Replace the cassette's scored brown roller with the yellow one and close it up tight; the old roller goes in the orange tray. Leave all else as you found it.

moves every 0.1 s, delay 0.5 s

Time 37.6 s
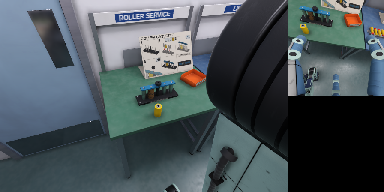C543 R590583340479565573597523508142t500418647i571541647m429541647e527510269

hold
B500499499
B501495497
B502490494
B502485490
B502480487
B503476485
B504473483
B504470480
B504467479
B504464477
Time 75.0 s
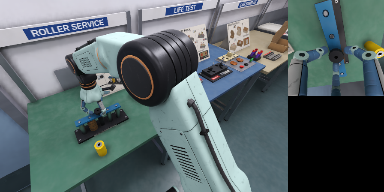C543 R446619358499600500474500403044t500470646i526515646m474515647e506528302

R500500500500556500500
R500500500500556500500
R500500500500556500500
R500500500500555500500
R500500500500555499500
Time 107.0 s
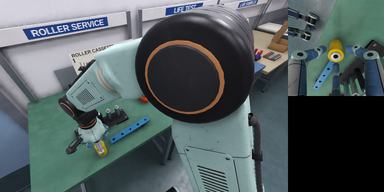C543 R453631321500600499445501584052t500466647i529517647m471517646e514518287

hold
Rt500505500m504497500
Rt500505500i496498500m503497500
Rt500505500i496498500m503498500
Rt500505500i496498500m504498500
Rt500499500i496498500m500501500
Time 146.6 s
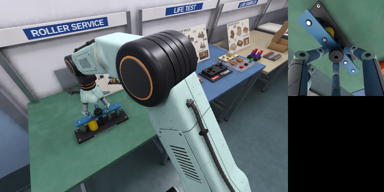C543 R445620358500600500548500588043t500470647i526515647m474515647e505529302

R500500500500444500500
R500500500500444500500
R500500500500445499500
R500500500500445499500
R500500500499445500500
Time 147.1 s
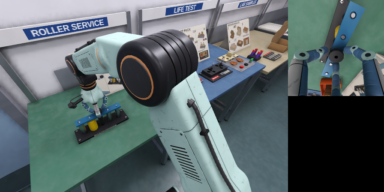C543 R446620358499600500441499580043t500470647i526515647m474515647e505528301

R500500500499445500500
R500500500500444500500
R500500500500444500500
R500500500500445500500
R500500500500445500500
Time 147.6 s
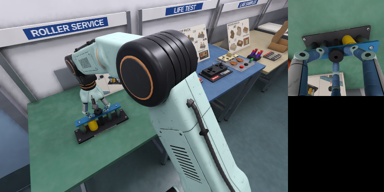C543 R446620358500600500400500499043t500470647i526515647m474515647e505529302

R500500500500444500500
R500500500500445500500
R500500500499445500500
R500500500499448500500
R500500500500468501500
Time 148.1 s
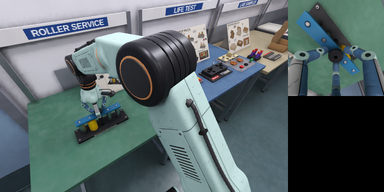C543 R446620358500600500450500414043t500470647i526515647m474515647e505529302

hold
R500500500500498500500
R500500500t500505500i495497500m505497500
hold
Rt500505500i495497500
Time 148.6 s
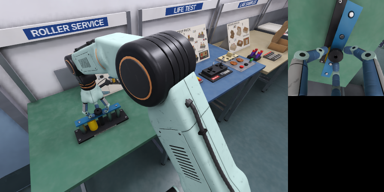C543 R446620358501600500553499415043t500470647i526515647m474515647e505529302

Rt500505500i495497500m505497500
Rt500501500i499499500m505497500
Rt500502499i498499499m502499499
Rt500507497i491495496m507496496
Rt500512495i485492493m513493493
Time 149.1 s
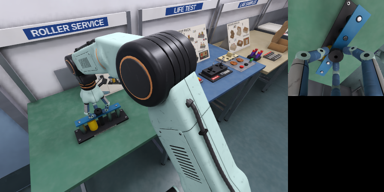C543 R446620358500600500557500418035t500475647i522513647m478512647e505529302

Rt500513495i484491492m514492493
hold
Rm514491493
hold
Ri484491492m515491493
R500500500500504500500t500513495m515491492
R500500500500524500500i483490492
R500500500500544500500m516490492
R500500500500553500500
R500500500500555500500
R500500500500555499500
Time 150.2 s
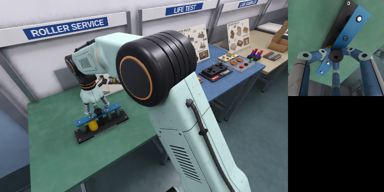C543 R446620358500600500556500417030t500477646i520511646m481511646e505529302

R500500500500556499500
R500500500500555500500
R500499500501556500500
R500500500500556500500
R500500500500555500500
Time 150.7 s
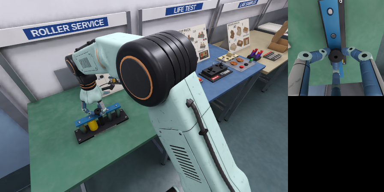C543 R445620358500600500485500401029t500477646i520511647m481511646e505529302

R500500500500556500500
R500500500500556500500
R500500500500555500500
R500500500500556500500
R500500499500555500500
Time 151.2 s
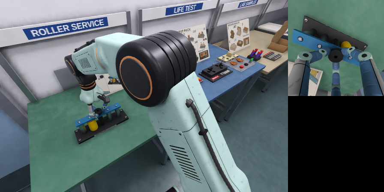C543 R445620358500600500407500463029t500477647i519511647m481511646e505529302

R500500499500556500500
R500500500500555500500
R500500500500555500500
R500500499500556500500
R500500499500556500500
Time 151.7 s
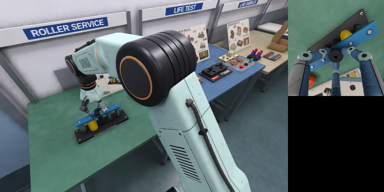C543 R445620358500600500428500570029t500477647i519511647m481511646e505529302

R500500500500556499500
R500500500500556499500
R500500500501556500500
R500500500501554500500
R500500500500555500500
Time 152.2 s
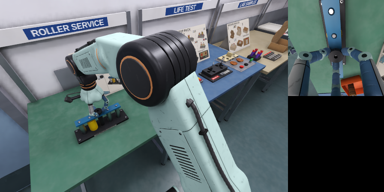C543 R446620358500600500524500597029t500477646i519511647m481511646e505529302

R500500500500555500500
R500500500500556500500
R500500500500552500500t500510496i488492494m512492494
R500500500500533499500t500503498i496497498m504497498
R500500500500512499500t500499500i501501500m499501500
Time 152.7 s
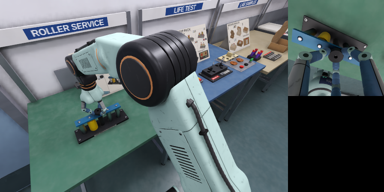C543 R446620358500600500593500538029t500477647i520511647m481511646e505529302

R500500500500502500500t500497500i503502500m497502500
Rt500495500i504503500m496502500
R500500500t500494500i505503500m494503500
Rt500497500m496502500
Ri502501500m498501500
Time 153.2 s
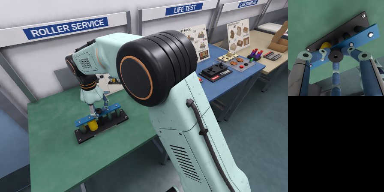C543 R446620358500600500588500452030t500476647i520511647m480511646e505529302

R500500500500496500500
R500500500500477500500
R500500500500457500500
R500500500500447500500
R500500500500445500500
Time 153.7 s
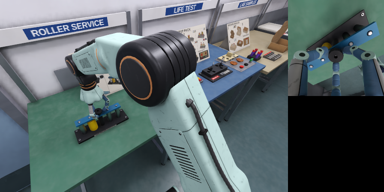C543 R446620358500600500587500450044t500470647i526515647m474515647e505529302

R500500500500445500500
R500500500499445500500
R500500500499444500500
R500500500500445501500
R500500500500444501500
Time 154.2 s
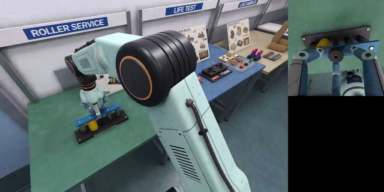C543 R446620358500600500599500513044t500470647i526515647m474515647e505529302

R500500500500444500500
R500500500500444500500
R500500500499445500500
R500500500499444500500
R500500500500444500500
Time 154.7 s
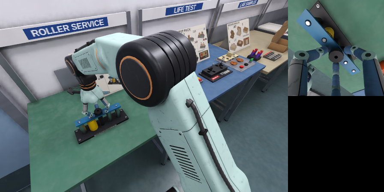C543 R446620358500600500549500587044t500470647i526515647m474515647e505529302

R500500500500445500500
R500500500500445500500
R500500500500445500500
R500500500500445500500
R500500500500444500500
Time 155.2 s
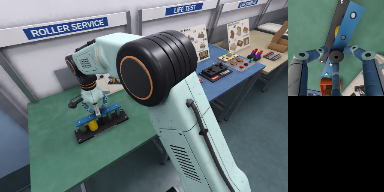C543 R446620358500600500449500586044t500470647i526515647m474515647e505529302

R500500500500444500500
R500500500500445500500
R500500500500445500500
R500500500500445500500
R500500500500446500500
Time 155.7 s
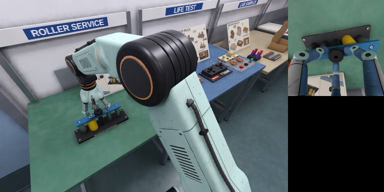C543 R446620358500600500400500500044t500470647i526515647m474515647e505529302

R500500500500444500500
R500500500500444500500
R500500500500444500500
R500500500500448500500
R500500500500468500500
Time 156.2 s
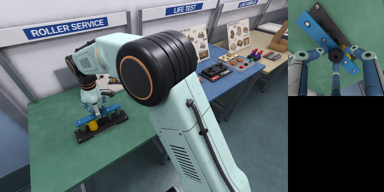C543 R446620358500600500458500409044t500470647i526515647m474515647e505529302

hold
hold
Rt500505500i495497500m504498500
R500500500500500500500
Rt500505500i495497500m504498500
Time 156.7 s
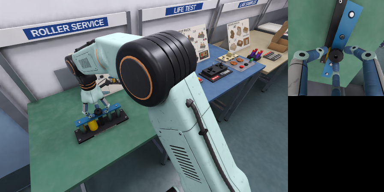C543 R446620358500600500552500415044t500470647i526515647m474515647e505529302

Rt500505500i495497500m504498500
Rt500505500i495497500m504497500
Rt500500499i499499499m504497500
Rt500504498i495497497m504498498
Rt500509496i488493494m510495495
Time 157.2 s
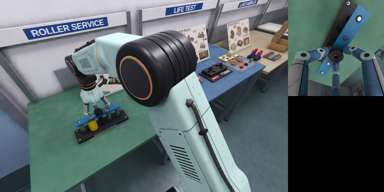C543 R446620358500600500556500417037t500474647i523513647m477514647e505529302

Rt500511496i486492494m511494494
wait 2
R500500499500523500500
R500500499500546500500
R500500499500555500500t500511496m511493495
R500500499500555500500t500512495i485492493m513492494
R500499499500555500500t500513495i483491492m514491493
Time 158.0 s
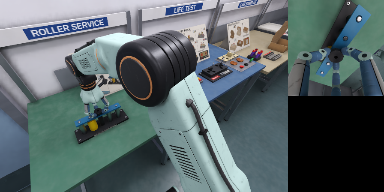C543 R446620358500600500556500417030t500477646i520511647m480512646e505529302

R500499499500556500500t500514494m515491492
R500500499500555500500
R500500499500555500500
R499499499500555500500
R499499499500556500500
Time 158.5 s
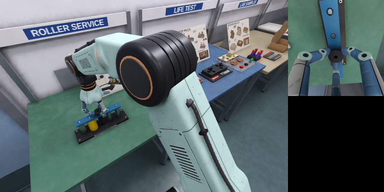C543 R446620358500600500485500401030t500477646i520511647m480511646e505529302

R499500499500555500500
R499500499500555500500
R499499499500556500500
R499499499500556500500
R499500500500555500500
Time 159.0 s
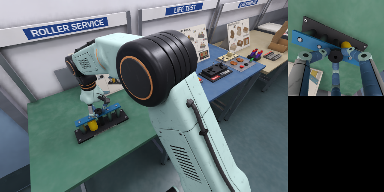C543 R445620357500600500407500464029t500477646i519511646m480511646e505529301

R499500500500555500500i485489492m517492492
R500499500500555500500
R500499500500555500500
R499499499501556500500
R499500499501556500500
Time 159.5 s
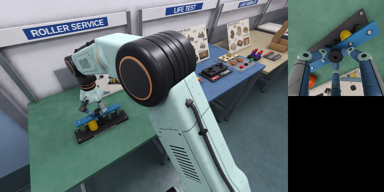C543 R445620357500600500422500562029t500477646i518511646m479511646e505529302

R499500500500555500500
R500499500500556500500
R500499500500556500500
R500500500500555500500t500513495m516489492
R500500500500555500500
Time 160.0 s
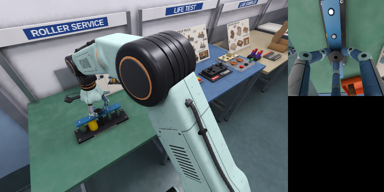C543 R445621358500600500524500597029t500478646i519511647m480512646e505529302

R500500500501555500500
R500500500500555499500
R500500500500552499500t500510496i487492494m512492495
R500500500500533500500t500504499i495497499m504497499
Rt500499500i501501500m499501500
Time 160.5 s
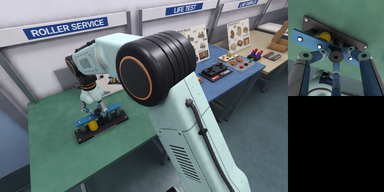C543 R445621358500600500593500538029t500478646i520511647m480512646e505529302

Rt500497500i502501500m497502500
Rt500495499i504502499m496502499
R500500500t500494499i506504499m494503499
Rt500496500m497502500
Ri502502500m498501501
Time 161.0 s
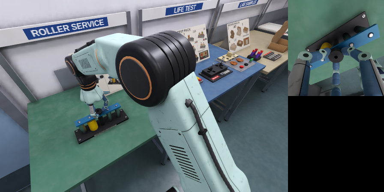C543 R446620358500600500587500450031t500477647i520511647m480512647e505529302

R500500500500497500500
R500500500500479500500
R500500500500459500500
R500500500500450500500
R500500500500448500500
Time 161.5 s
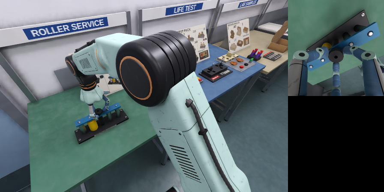C543 R446621358500600500587500451044t500470646i526515646m475515646e505529302

R500500500500449500500
R500500500500447500500
R500500500499448500500
R500500500499449500500
R500500500500449500500
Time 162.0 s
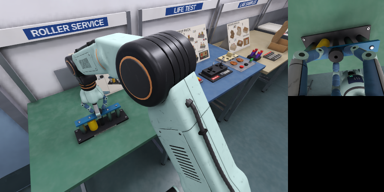C543 R446621358500600500600500499045t500470646i526515647m474515647e505529302

R500500500500448501500
R500500500499447500500
R500500500500448500500
R500500500500448500500
R500500500500449500500
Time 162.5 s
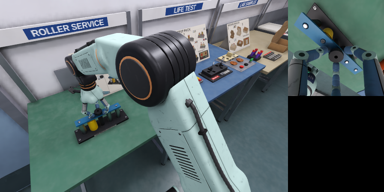C543 R446621358500600500549500587044t500470646i526515647m474515647e505529302

R500500500499448500500
R500500500499447500500
R500500500500447500500
R500500500500449500500
R500500500500448500500
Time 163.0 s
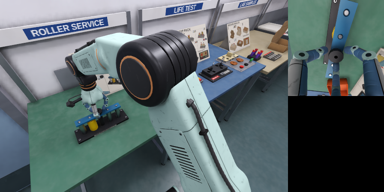C543 R446620358500600500455500589044t500470646i526515647m474515647e505529302

R500500500500449500500
R500500500500448500500
R500500500500448500500
R500500500500448500500
R500500500500449500500
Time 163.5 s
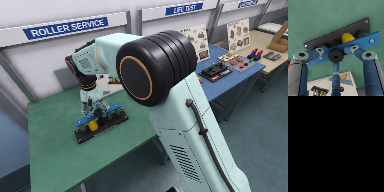C543 R446620358500600500401500512044t500470646i526515647m474515647e505529302

R500500499499449500500
R500500499499451500500
R500500500500469500500
hold
R500500500500499500500
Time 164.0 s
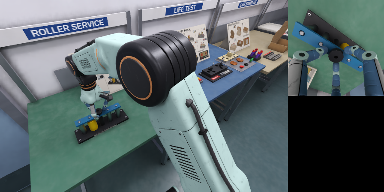C543 R446620358500600500434500425044t500470646i526515647m474515647e505529302

Rt500505500i496497500m505497500
hold
Rt500505500i496497500m505497500
Rt500505500i496498500m505497500
Rt500499500i496498500m505497500
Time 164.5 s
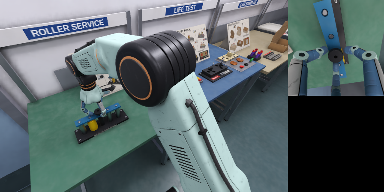C543 R446620358500600500484500401044t500470646i526515647m474515647e505529302

Rt500499500i498499500m500499500
Rt500506498i494497498m507496497
Rt500512496i488493494m513492493
Rt500513495i486492493m516491492
Rt500510496i488494494m512492494
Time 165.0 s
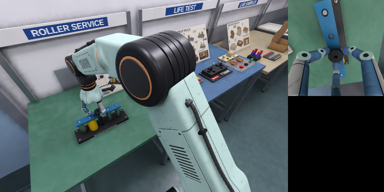C543 R445620358500600500484500401034t500474647i521512647m479512648e505529302

hold
Ri489494495
hold
Rt500511495i486492493m515491492
Rt500519491i478487487m523486486
Rt500522489i473485483m527484482
hold
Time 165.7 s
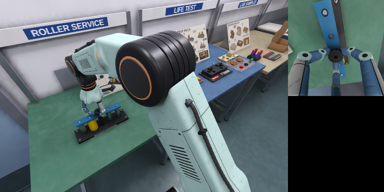C543 R446621358500600500484500401031t500476646i520511646m480512647e505529302

Rm527484483
hold
hold
R500499500500521500500
R500499500500542500500
R500499500501551500500t500523489i472485482m529483481
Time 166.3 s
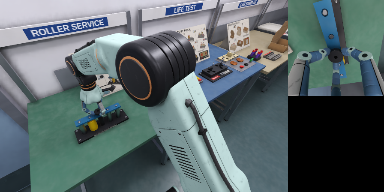C543 R446621358500600500484500401029t500477646i519511646m481511646e505529302

R500499500501552500500t500526486i468483478m532481477
R500499500500552500500t500528484i466481475m535480474
R500499500500551500500t500530483i465480473m536479472
R500499500500551500500i465480473
R500499500500551500500
R500499500500551500500
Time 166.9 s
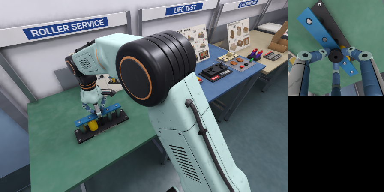C543 R446621358500600500439500420029t500477646i519511646m481511646e505529302

R500499500500552500500
R499499500500551500500
R499499500500551500500
R500499500500551500500
R500499500500551500500
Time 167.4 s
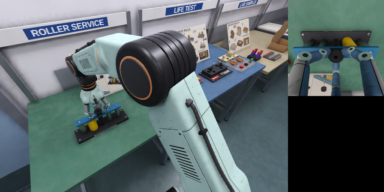C543 R445621358500600500400500504028t500478645i519511646m481511646e505529302

R500499500500551500500
R500499500500549500500
R500499500500539500500
R500499500500528500500
R500499500500524500500t500527485i467481476m535481475
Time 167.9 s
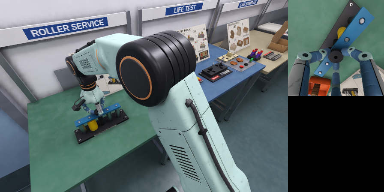C543 R445621358500600500455500589028t500478646i519511646m481511646e505529302

R500499500500522499500t500521489i473485483m528485482
R500499500500521499500t500521490i474486484m528485483
R500499500500522500500
R500499500500523500500
R500499500500522500500t500522489i472485482m529483481
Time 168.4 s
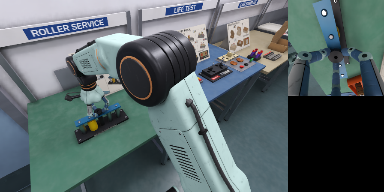C543 R445621358499600500526500597028t500478646i519511646m481511646e505529302

R500499500500522500500t500525486i468483478m532481477
R500499500501522500500t500528484i465482474m535479473
R500499500501522500500t500529483i463482473m536478472
R500499500500522500500t500529483m534476472
R500499500500523500500i462484473m533474472
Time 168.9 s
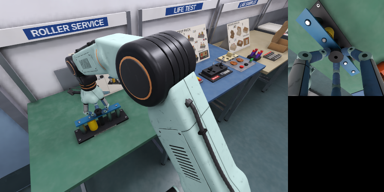C543 R446621358500600500560500580029t500477646i519511646m481512646e505529302

R500499500500522500500t500526486i464487476m528473476
R500499500500522500500t500528484i461487473m530470473
R500499500500522500500m529469473
R500499500500523500500i461488473m529468472
R500499500500523500500
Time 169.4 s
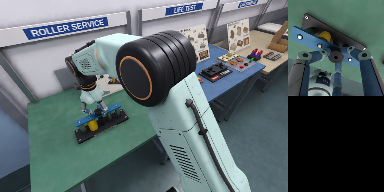C543 R446621358500600500587500549028t500478645i520508646m485517646e505529302

R500499500500523500500i460490473m528467472
R500499500500522500500
R500499500500517500500i459492473m528466472
R500499500500512500500i459493473m528465471
R501499500500509500500
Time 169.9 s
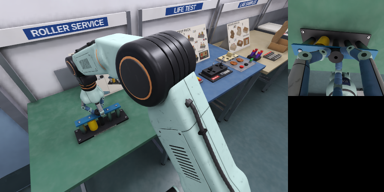C543 R445621358500600500599500511028t500478645i520507645m485517646e505529302

R501499500500509500500t501528484i458494473m527464471
R500499500500509500500
R500500500500498500500t501529484i458495473m526463471
hold
Rt501529483i458496473m526463471
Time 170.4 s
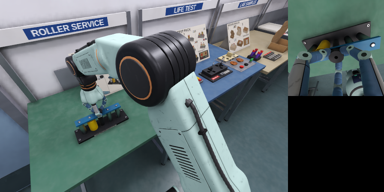C543 R445621358500600500598500478028t500478645i521506645m485517646e505529302

hold
Rt501529483i458495473m526463471
Rt501521489i468492481m524473479
Rt500506498i490498497m507492497
Rt500499500i501500500m500501500
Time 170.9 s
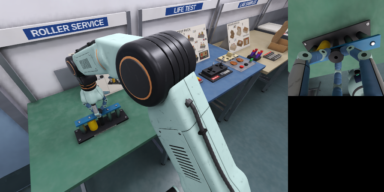C543 R445621358500600500597500476028t500478645i520508645m484515646e505529302

Rt500497500i503501500m497502500
Rt500495500i504503500m494502500
Rt500493500i505506500m491501500
Rt500495501m492499500
Ri502503500m495498500
